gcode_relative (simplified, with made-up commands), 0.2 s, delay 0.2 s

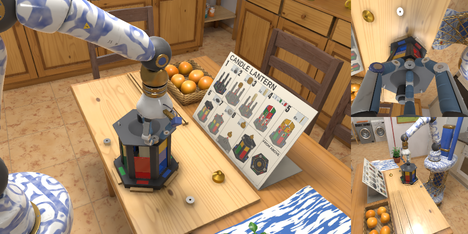R 453 -113 213, 3 5 -100, -73 69 2, 27, tips 0 -21 147, 19 11 146, -18 11 146. Base. Camera -13 -537 763, 63 48 -61, 62 -78 3

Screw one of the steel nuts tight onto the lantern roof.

G91 G1 X0.3 Y-0.3 Z-4.3 A0.0 B0.0 C0.0 S15.9
M100 (thumb) 0.0 6.3 -3.0
M100 (index) -9.0 -5.3 -4.1
M100 (middle) 8.2 -5.1 -4.0
